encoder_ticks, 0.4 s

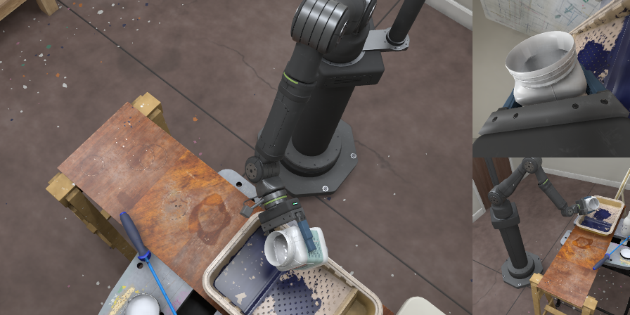R joints -56 53 91 119 60 84, 254 652 165, -27 95 -16, 62 5 -79, 94. Camera 433 886 1350, -4 -39 -92, -100 9 1
1409,2652,3081,3403,2729,3007,94

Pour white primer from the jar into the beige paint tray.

1415,2669,3069,3401,2777,3163,83
